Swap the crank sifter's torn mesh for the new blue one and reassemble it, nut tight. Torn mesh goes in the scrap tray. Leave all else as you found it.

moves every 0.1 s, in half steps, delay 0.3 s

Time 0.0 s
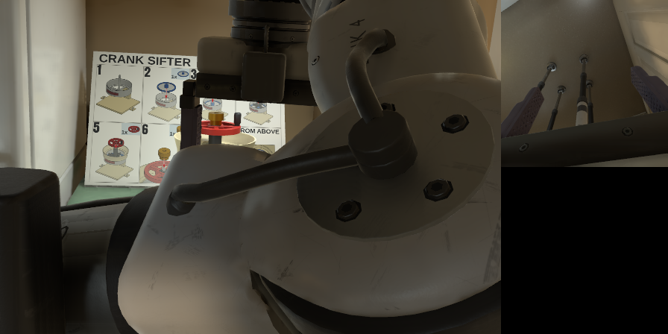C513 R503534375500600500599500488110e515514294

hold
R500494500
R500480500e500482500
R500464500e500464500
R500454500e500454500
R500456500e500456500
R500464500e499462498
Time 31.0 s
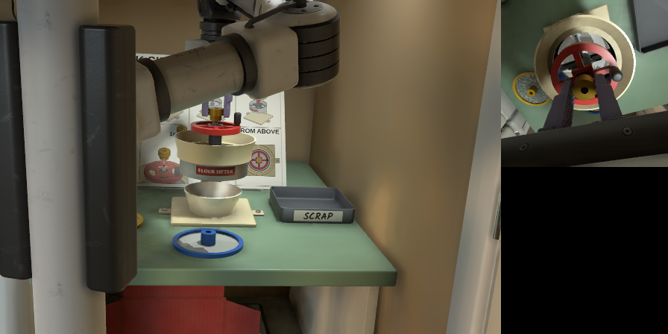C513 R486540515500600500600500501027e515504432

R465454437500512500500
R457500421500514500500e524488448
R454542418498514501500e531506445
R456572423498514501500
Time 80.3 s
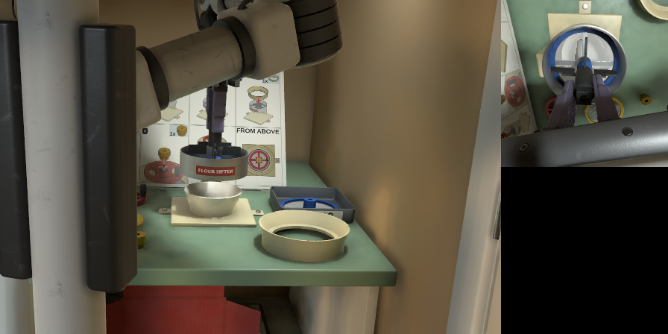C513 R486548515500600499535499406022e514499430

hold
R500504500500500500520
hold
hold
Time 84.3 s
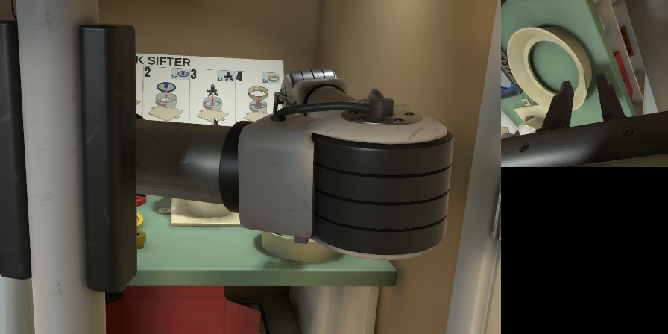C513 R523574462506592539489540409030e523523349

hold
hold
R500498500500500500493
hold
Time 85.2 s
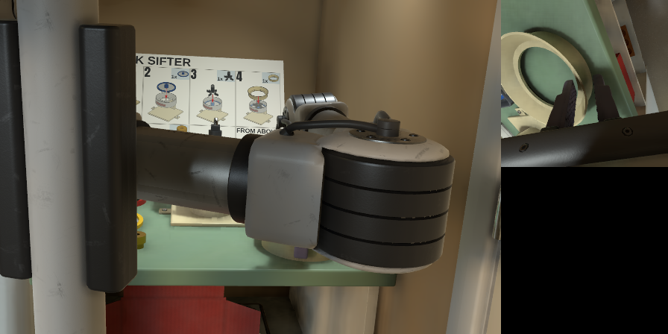C513 R524581465505592539488539409023e524526352

hold
R500500500500500500497
hold
R500502500500500500497
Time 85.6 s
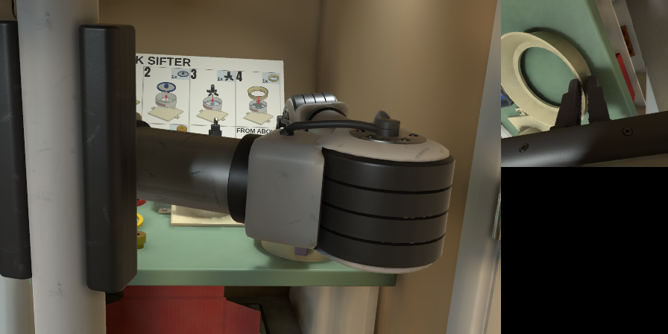C513 R524581465505592539488539409009e524526352

hold
hold
hold
R498466501
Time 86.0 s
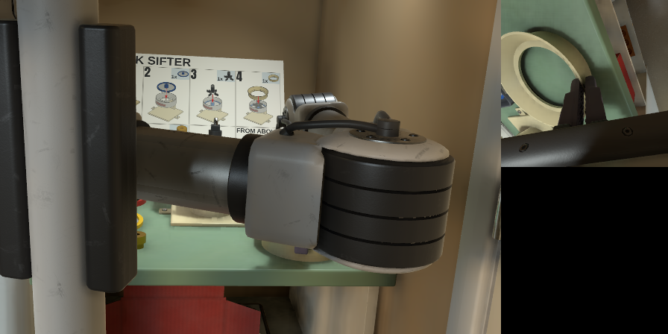C513 R524581465505592539488539409005e524526352

R497428504
R492400506
R489392510
R486388513
R485386514
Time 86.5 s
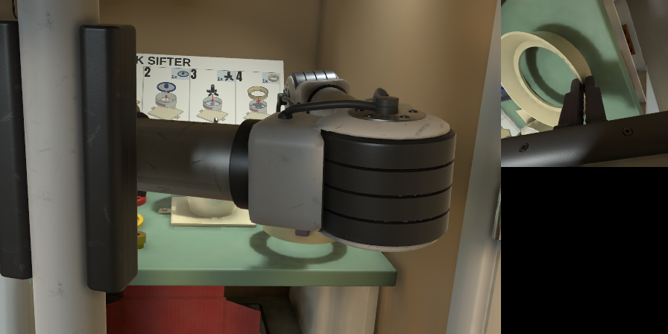C513 R524572465505592539488539409005e524522352

R482388518
R474394524
R457410539
R439430554
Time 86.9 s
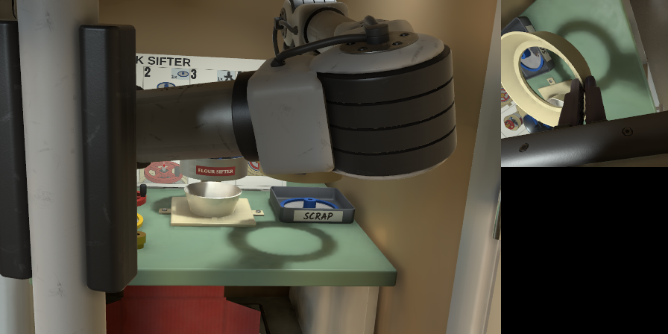C513 R520548468505592539488539409005e524510355

R425458565
R417482572e505474589
R415504572e510498598
R417524572e505500598
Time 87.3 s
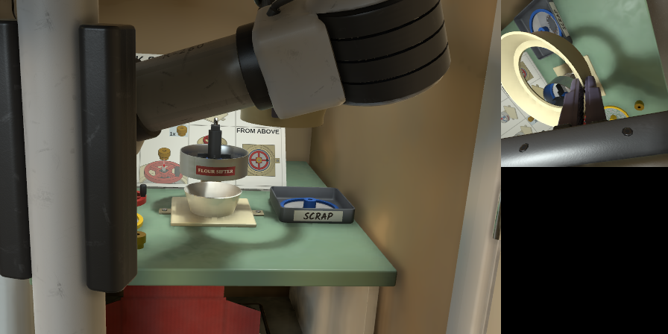C513 R510531477505592539488539409005e524498366

R425548565
R435568554
R457574534
R478568519
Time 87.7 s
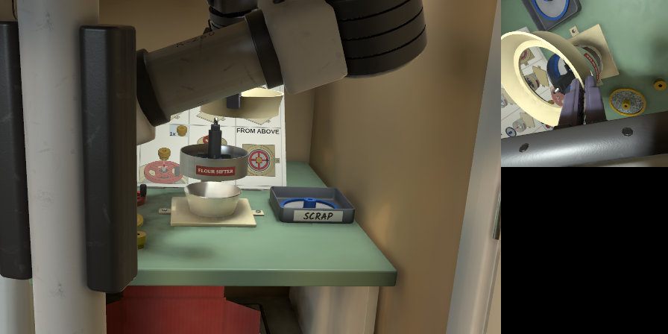C513 R492533492505592538488539409005e525495385

R492542506
hold
hold
hold
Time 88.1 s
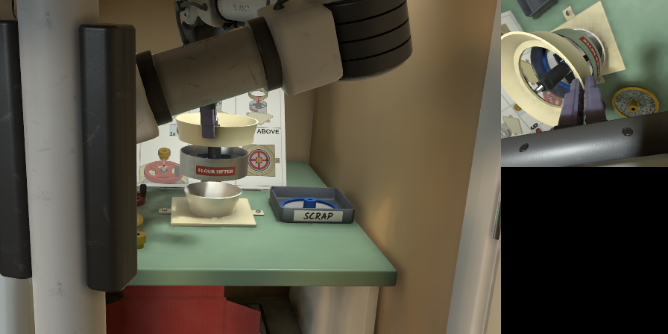C513 R485547499505592539488539409005e525497396

hold
R500512500
R500524500502500499500
R501526502
R500522500
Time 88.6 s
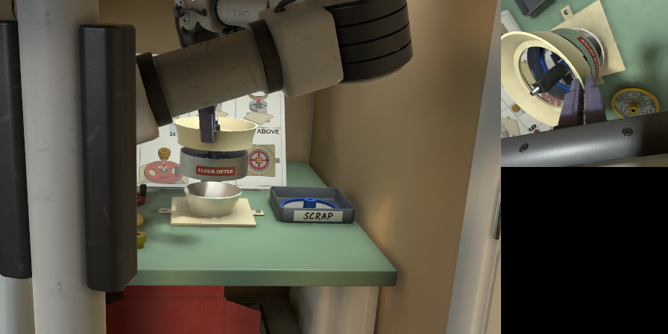C513 R484548499505592539488539409005e526498397

R500518500
R500516500
R500510500
hold
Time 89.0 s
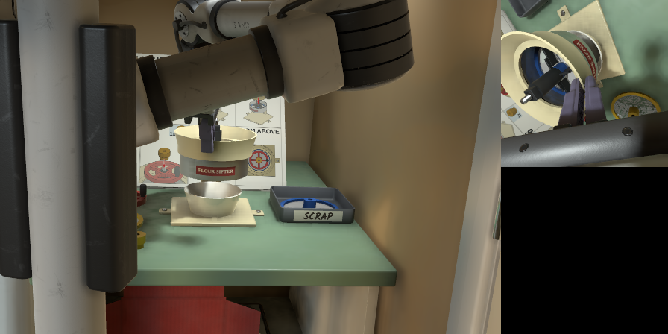C513 R485553499505592539488540409005e526500397

hold
R500506500498500501525
hold
hold
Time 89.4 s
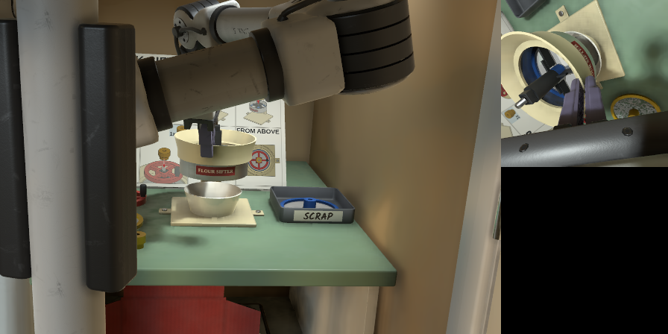C513 R485554499505591540488540409005e526501397

hold
hold
hold
hold
hold
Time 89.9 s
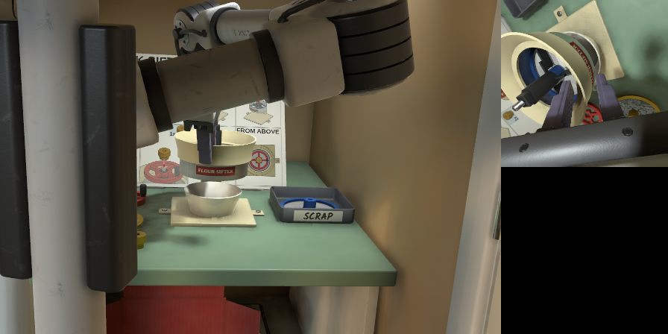C513 R485555499505592539488540409030e526501397

R497470488
R490444480499496498540
R475448490493486495540
R461472510487476491540
R453498527484470490540
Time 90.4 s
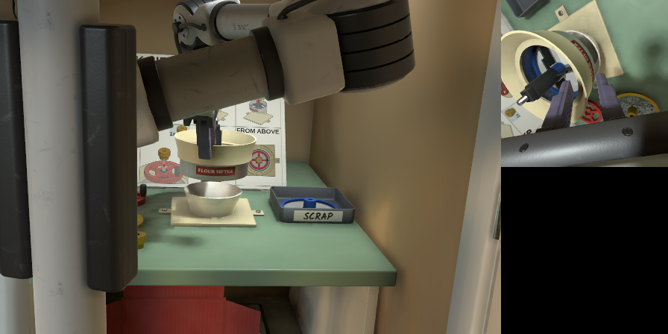C513 R484551497505592539488540409030e526500396

R454512533484468490540
R455518535487468491540
R455518535488470493540
R454520538486470494527
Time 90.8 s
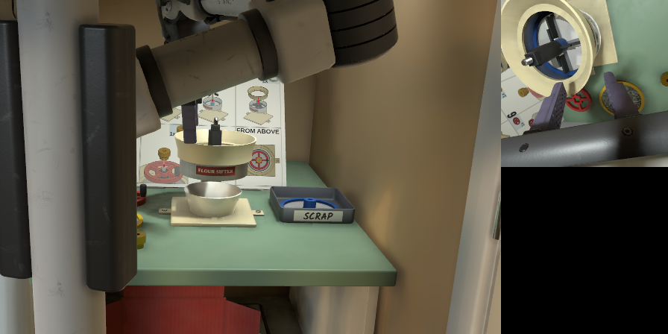C513 R476546500504595532507531405055e523495403

R454524538486468494500
R453528536487468495500
R455530535487468495500
R455532535487468495500
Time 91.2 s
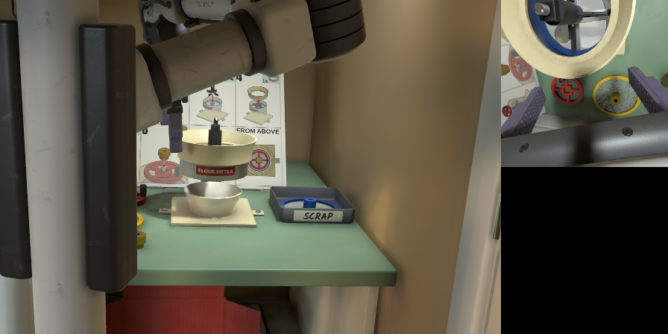C513 R466550508503597523531521407104e518495419

R455536535487468495500
R455540535488468497500
R454538538488466499500
R454540538487466500500
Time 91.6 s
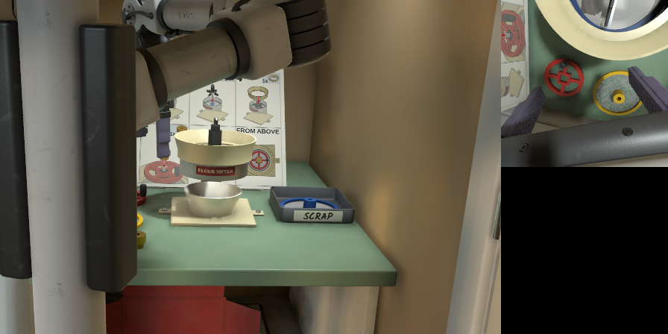C513 R457557515502599513552510415104e511499434

R457542534487470500500
R466548526491476500500
R479548517496484500500
R490532507
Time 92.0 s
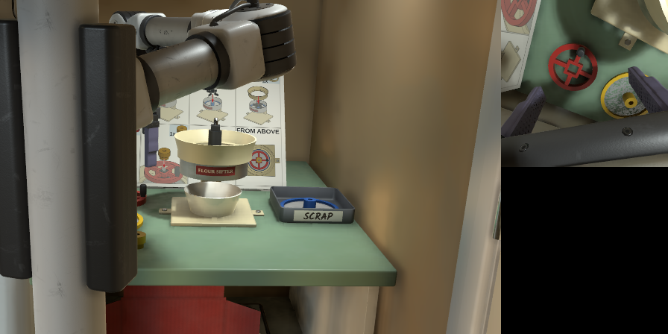C513 R447565523501600503572502430104e503505448

R496512502500498500500
hold
hold
R500530500498500501500
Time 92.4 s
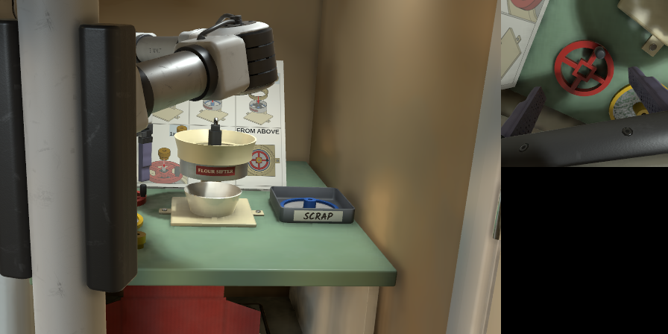C513 R443573526501600500578499437104e497510454

R500558500
R499562498
R499546498498500501500
R501524497
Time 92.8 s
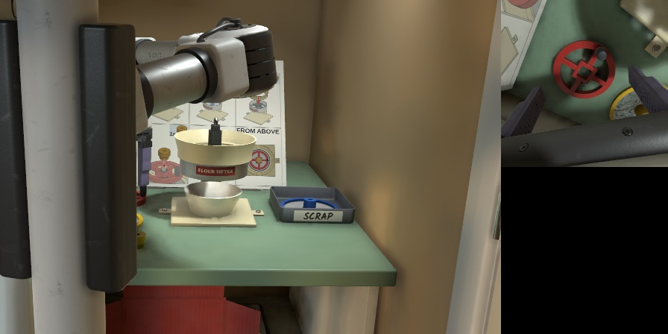C513 R443577526500600499578499438104e497512455

R502510499
hold
R500500500500500500460
R500500500500500500460
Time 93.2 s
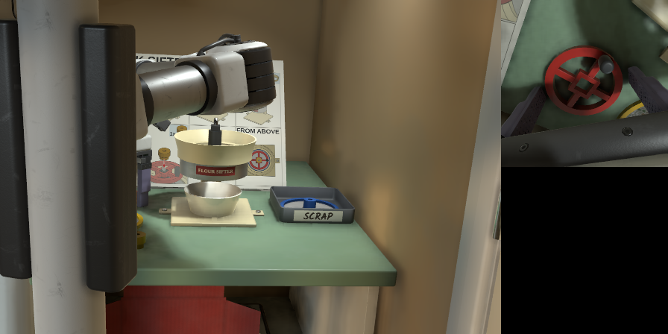C513 R443585526500600498578499438104e497517455

R500500500500500500460
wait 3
R500500500500500500460
R500500500500500500490
R500500500500500500490
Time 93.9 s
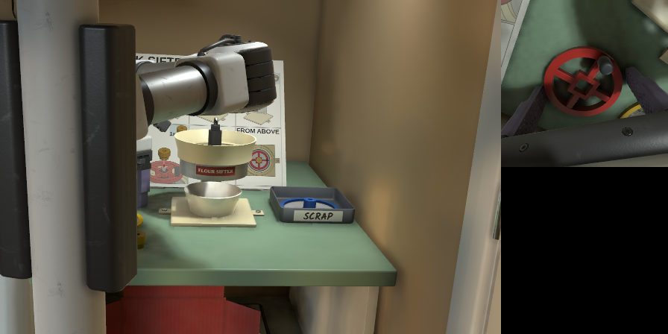C513 R443586526500600498578499438091e497517455

R500500500500500500490
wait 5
R503468501
R506434499
R516410497502502499500
R522402494
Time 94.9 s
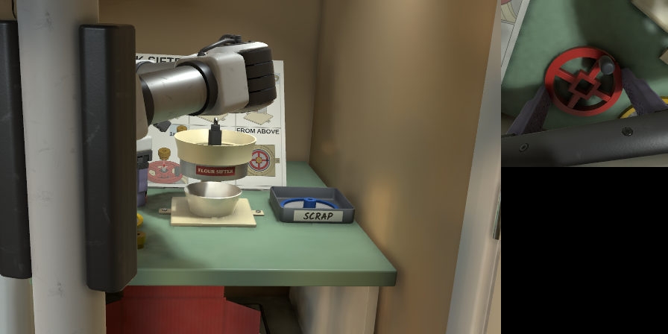C513 R443585526500600498578499438085e497517455

R528398493
R530400494
R532402493
R536404491499502498500
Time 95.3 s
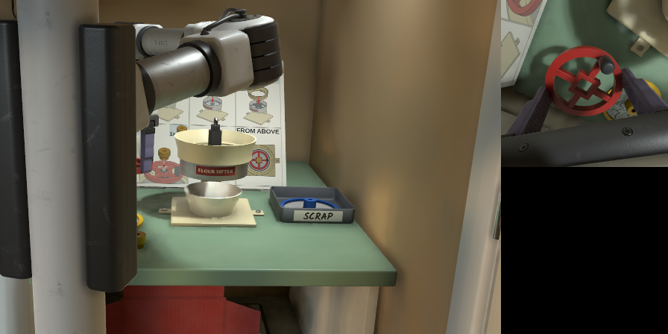C513 R447566525500600499578499437085e499509452

R549410487
R564422485500502500500
R582444480500504500500
R593466477500504500500
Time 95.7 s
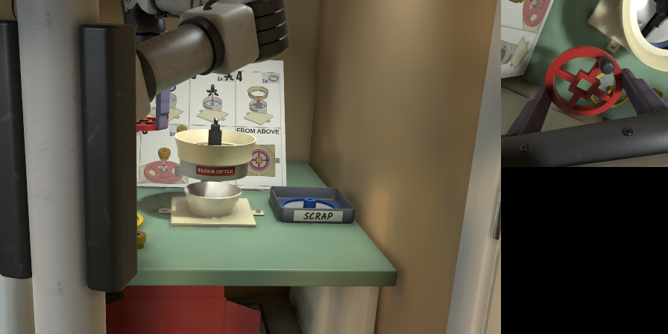C513 R454545523501600499577499437085e500499448

R600482476
R598496477500502500500
R577514480
R553526485500502500500
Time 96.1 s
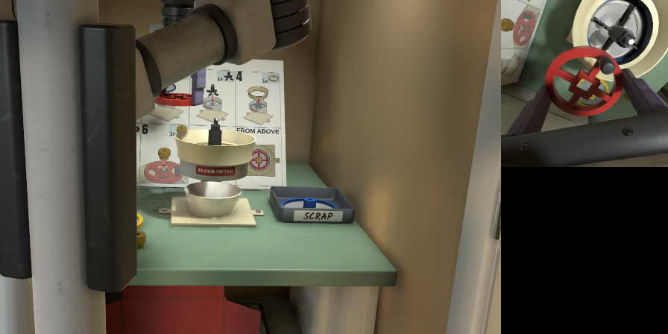C513 R471535519500600499576499435085e506494439

R526522494
hold
R500500500
hold
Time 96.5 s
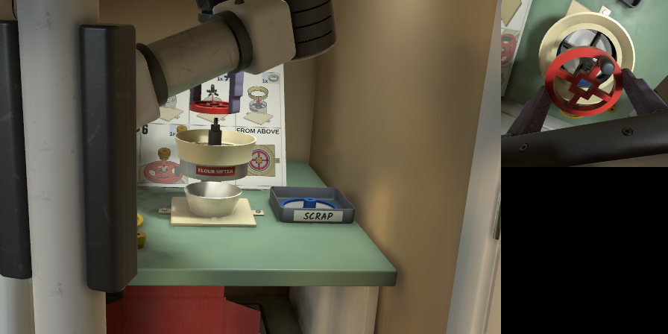C513 R486538515500600499575500434085e512496431

R500502500
R500518500
R499532498498500501500
R501532497
R499526498
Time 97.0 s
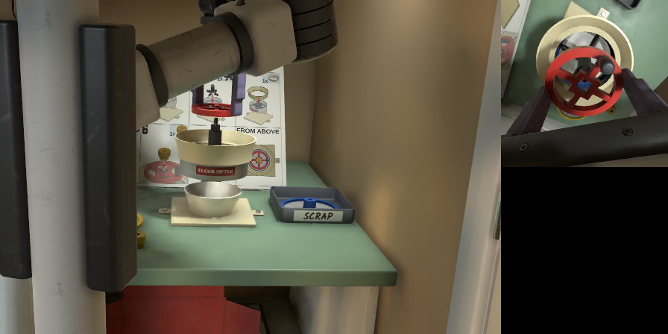C513 R486538515500600499575500434085e513497431

R500520500
R500518500
R500512500
hold
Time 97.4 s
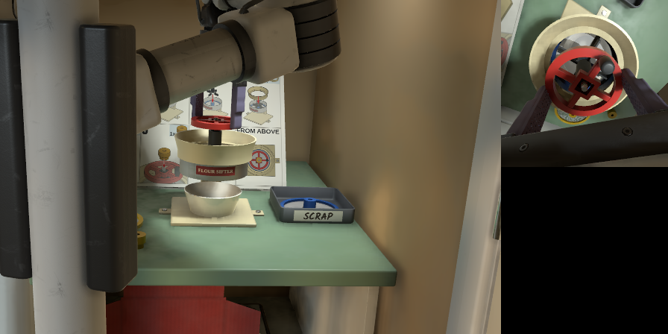C513 R486545515500600498575499434085e514500431

hold
R500504500500500500518
hold
hold
hold
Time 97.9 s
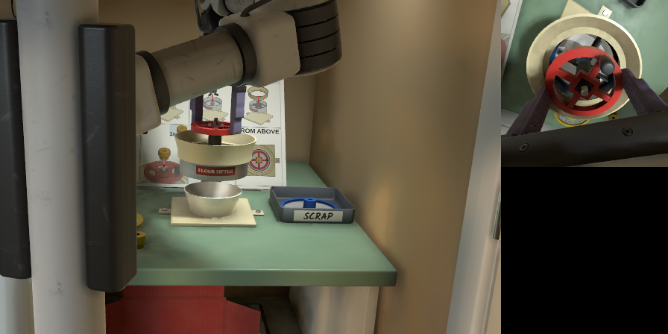C513 R486546515500600499575499434085e514500431

hold
hold
hold
hold
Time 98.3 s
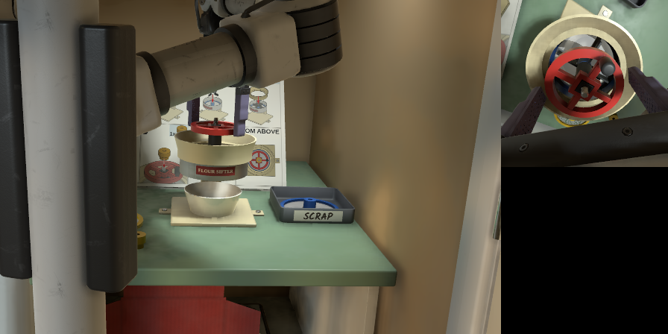C513 R486547515500600499575499434103e515501430

R500470500
R499438498
R491416486500496500500
R483418470500490500460
R469446446500484500460
R457484425500478500460
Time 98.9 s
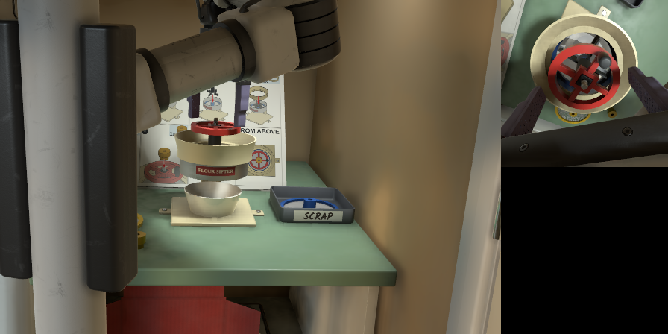C513 R486541515500600499575499434103e513498431

R454524420500478500500
R457550425500480500500
R461568434498482501460e527524460
R464578440499482503465
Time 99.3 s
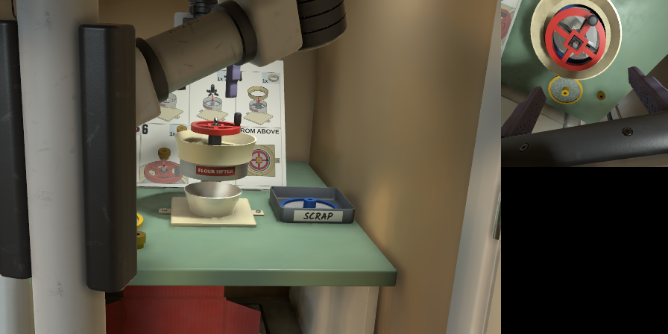C513 R480530504500600499582499443103e515492424

R468582442499482503500
R468582442500484500500
R467580445500484500500
R467580445500484500500
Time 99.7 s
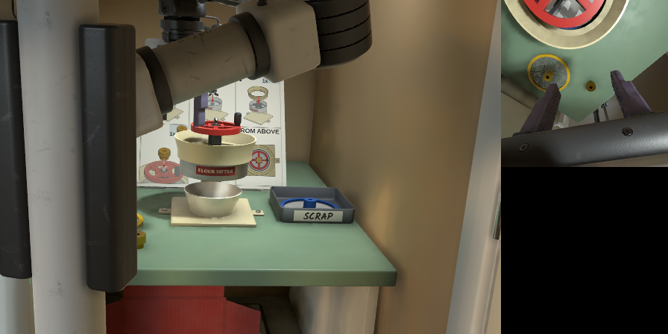C513 R472542490501600500589499455063e521497415

R468580444500484500500
R470580448500486500500
R477572462498490501500
R487560477498494501500
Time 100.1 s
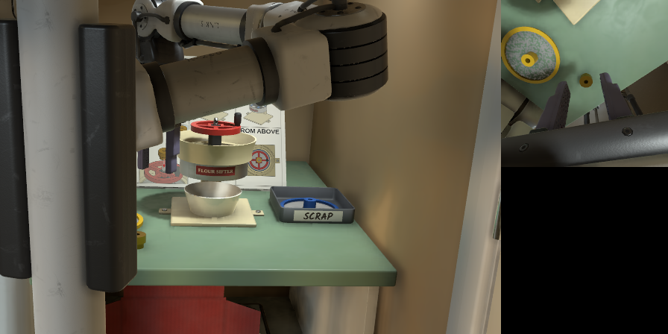C513 R465560478501600500594499466039e525505411

R496534491
R499512498
hold
R500500500
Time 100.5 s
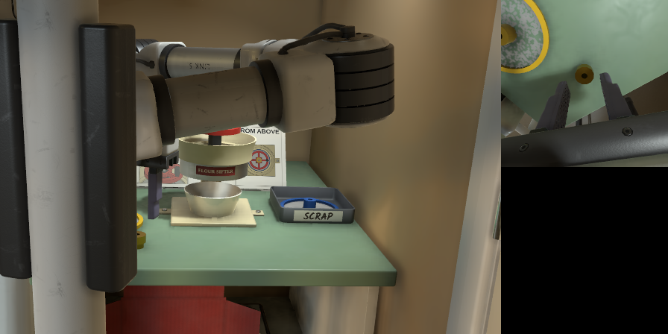C513 R461575470501600499596499473039e527512409

R500502500
R500518500
R500536500
R499540498
R500534500
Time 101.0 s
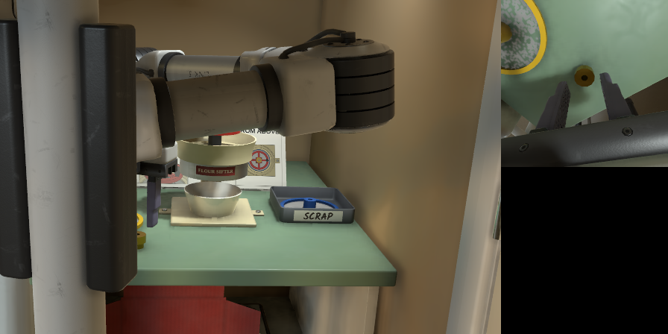C513 R460577469501600499596499473039e527513409

R500518500
R500506500
hold
R502500499501500502461
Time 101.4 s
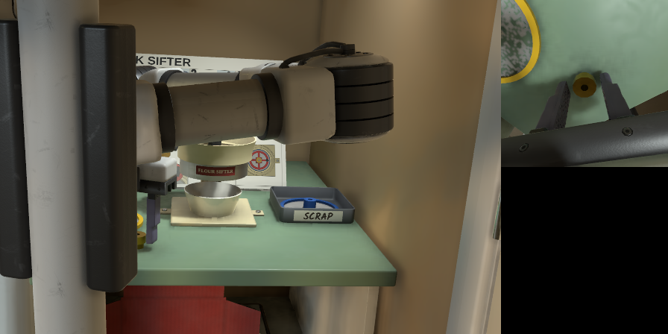C513 R460584469501600499596499473039e527516410

hold
R500500500
hold
hold
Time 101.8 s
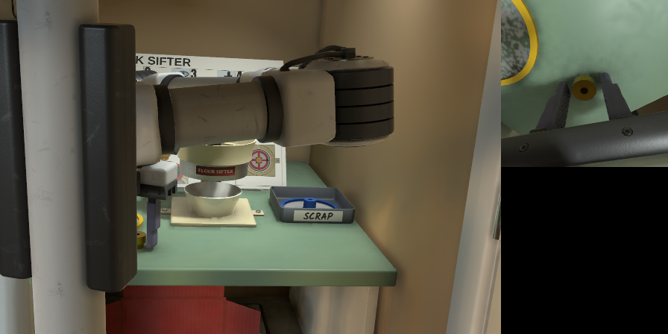C513 R461585469500600500596500473039e527517410

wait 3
R503468505500498500500
R508434512
R516412523499494498500
R522406536499490498500
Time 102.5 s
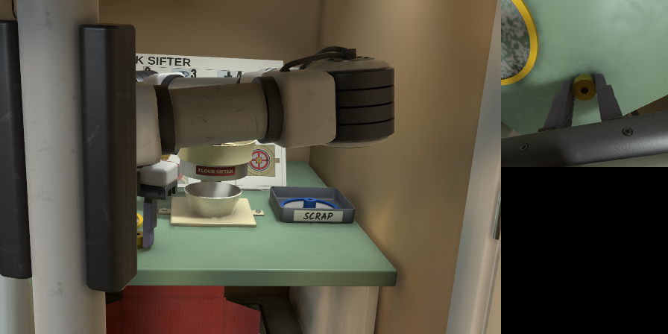C513 R460585469500600500596500473027e527517409

R524406544500490500500
R525406546500490500500
R527406547500488500500
R527408547500488500500
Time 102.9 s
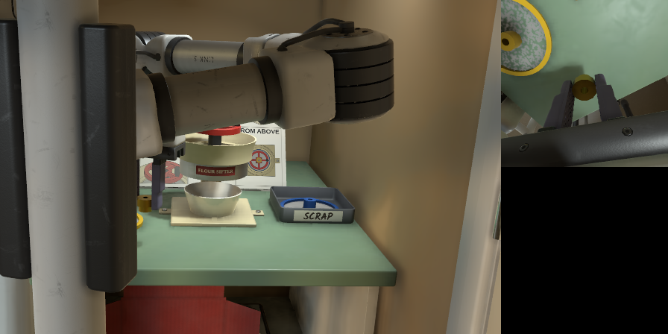C513 R463568474501600499597499478027e526509409

R532412551500488500500
R533420559499486498500
R541434571499484498500
R546450580502480499500
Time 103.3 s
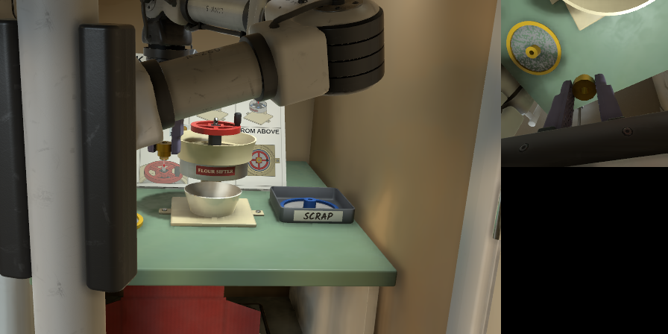C513 R469548484500600500599500486027e523502413

R551470586502478499500
R552488588501480497500
R542512573499484498500
R530526552499488498500
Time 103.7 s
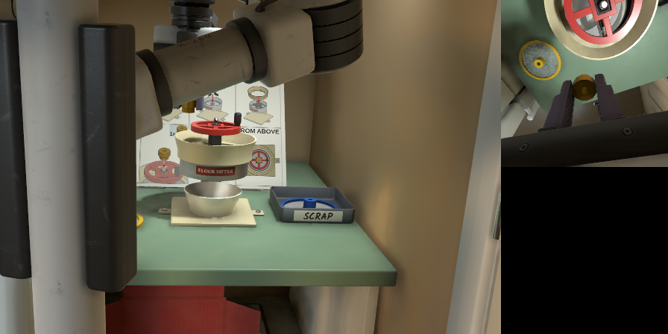C513 R477534498500600499600500498027e518498421

R516524528502492499500
hold
hold
hold
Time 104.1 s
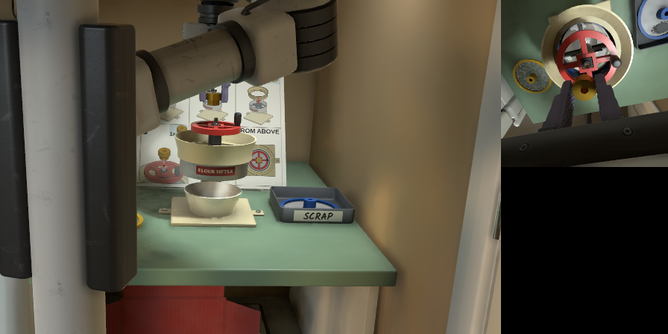C513 R486534513500600498599500510027e513500432

R500508500500490500500
R500518500500482500500
R502522499500482500500
R502520499500488500500
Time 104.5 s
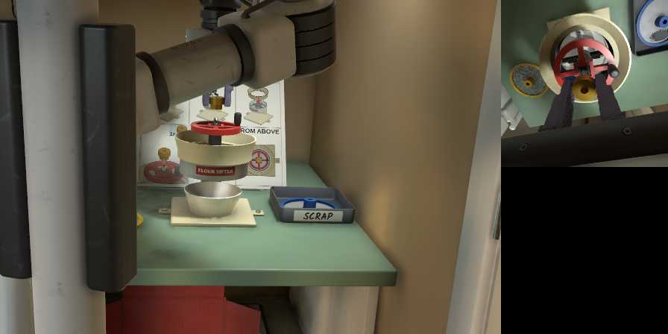C513 R486536514500600499599500512027e514501432

R500520500500494500500
R500520500500506500500
R500512500502546499500
R499504498502588499500
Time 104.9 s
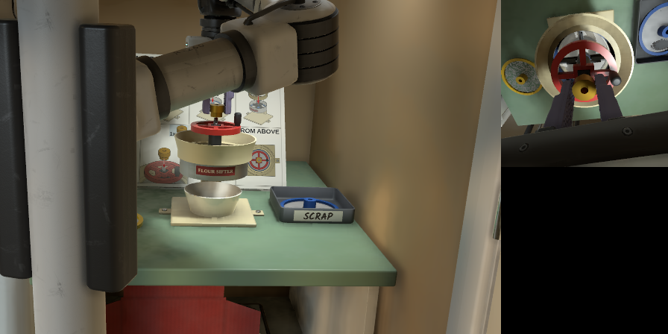C513 R487540514500600499597500523027e515503432

R499504498500610500500
R502504499500616500500
R502504499500616500500e496474491
R502504499502616499500
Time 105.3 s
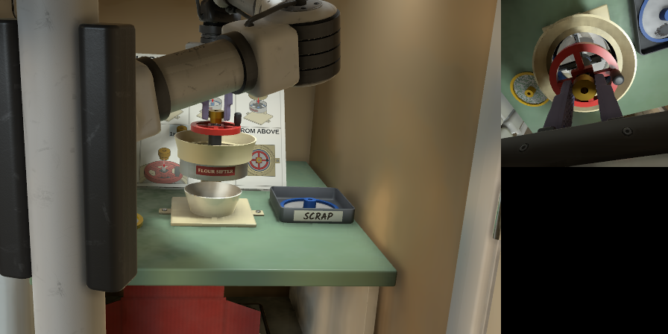C513 R486542515500600500600500493027e515503431

R502504499502618499500
R502504499500618500500
R502504499500616500500
R502504499502616499500
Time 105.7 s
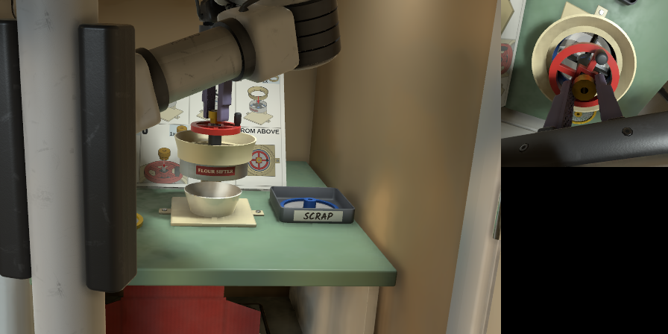C513 R486542515501600500562500422027e514498430

R502502499502616499500e497490495
R501502497502618499500e501500497
R501502497502618499500
R501502497502616499500e504502498
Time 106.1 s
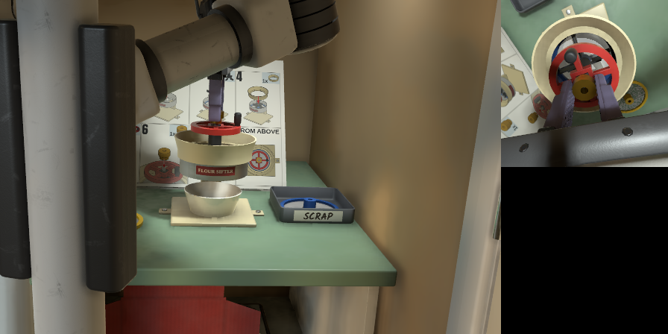C513 R486542515501600499483500401027e512493429

R501502497502616499500
R501502497502616499500e501496497
R501502497502616499500e504506498
R501502497502616499500
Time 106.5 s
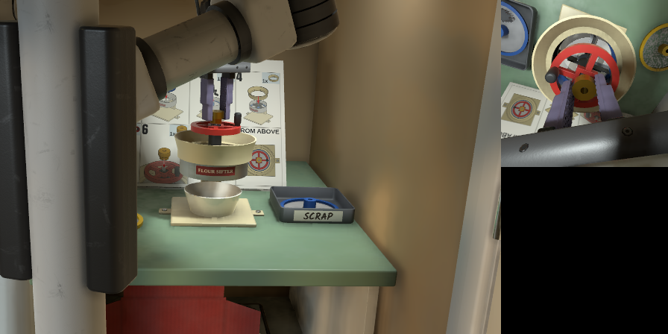C513 R486542515500600499416500446027e512493429

R501502497501618497500e500502500
R501502497499618498500e501504502
R501502497500616500500
R499502498500616500500e499496498
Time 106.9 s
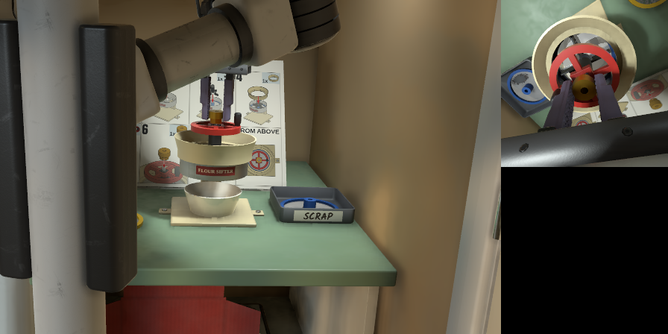C513 R486542515500600500404500526027e512493429

R499502498500616500500e501504502
R499502498500616500500
R499502498502616499500e502504499
R500502500502616499500
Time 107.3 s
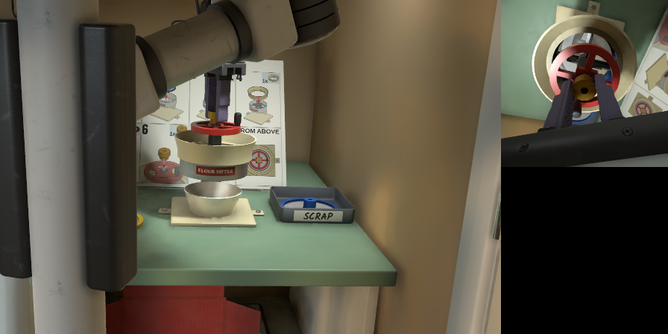C513 R486542515501600500455500589027e512493429

R500502500502616499500e496492497
R500502500502608499500
R500502500502568499500
R500502500502526499500
